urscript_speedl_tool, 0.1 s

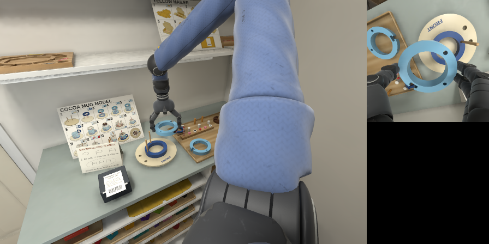R -98 494 747, 3 100 7, -99 4 -12, 123, tips 0 -75 177, 15 71 178, -15 71 178. Base. Head -60 32. Camera 664, 0 53 85, 100 0 0

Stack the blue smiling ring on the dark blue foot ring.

speedl(in_tool([0.111, 0.201, -0.013, 0.01, 0.01, 0.92]), a=5)
rq_move(74)
set_thumb([0.000, 0.000, 0.000])
set_index([0.000, 0.000, 0.000])
set_middle([0.000, 0.000, 0.000])
set_base([0.000, 0.000, 0.00])
set_head([0.00, 0.00])
